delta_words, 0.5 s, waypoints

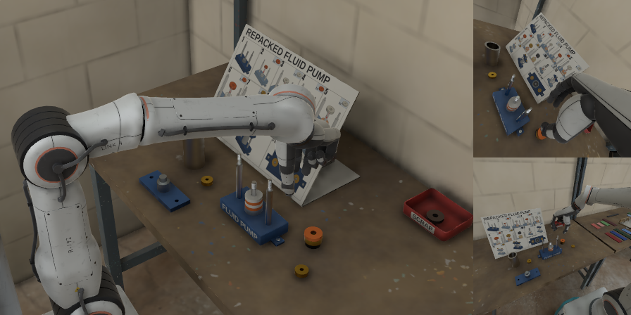R 124 934 1168, 0 100 3, 38 -3 92, 53, tips 21 29 176, 34 104 178, 9 104 178, -14 57 94, -31 55 85. Base. Camera 1104, 0 60 80, 100 0 0

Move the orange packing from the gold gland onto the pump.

R right 46 down 98 near 26 cw 2 open 1t500500500m500500500r500500500l500500500 B500500500
